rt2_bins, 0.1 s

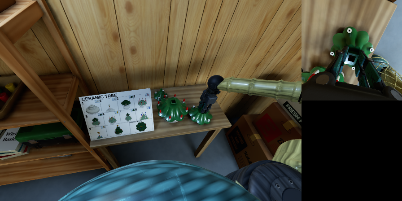R 543 -551 107, 0 0 -100, -99 14 0, 30. Base. Head -19 49. Camera 124 -27 847, 62 -21 -76, -32 -95 0

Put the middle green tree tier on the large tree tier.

0 129 129 145 128 128 128 255 128 128 128 128 128
